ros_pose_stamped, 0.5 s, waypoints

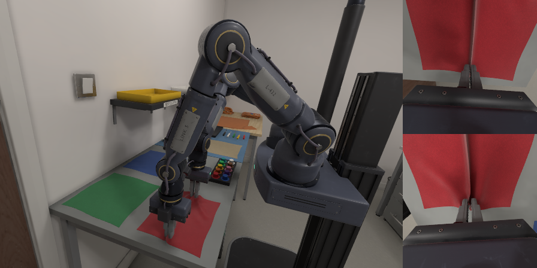R 391 167 20, 0 0 -100, 100 0 0, 7. L 394 377 19, 0 0 -100, -100 1 0, 2. Base. Camera 201 780 480, 27 -91 -31, -95 -31 8
right_pose: {position: {x: 0.3907, y: 0.1674, z: 0.0201}, orientation: {x: -0.707, y: -0.707, z: -0.002, w: 0.001}}
right_gripper: {position: 0.0066}
left_pose: {position: {x: 0.3938, y: 0.3769, z: 0.0187}, orientation: {x: -0.705, y: 0.709, z: 0.001, w: 0.001}}
left_gripper: {position: 0.0021}
base: {forward: 0.0000, left: 0.0000, turn_left: 0.000}

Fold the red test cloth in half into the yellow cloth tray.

right_pose: {position: {x: 0.3901, y: 0.1675, z: 0.0730}, orientation: {x: -0.708, y: -0.707, z: -0.001, w: 0.001}}
right_gripper: {position: 0.0021}
left_pose: {position: {x: 0.3931, y: 0.3772, z: 0.0731}, orientation: {x: -0.705, y: 0.709, z: 0.001, w: 0.001}}
left_gripper: {position: 0.0034}
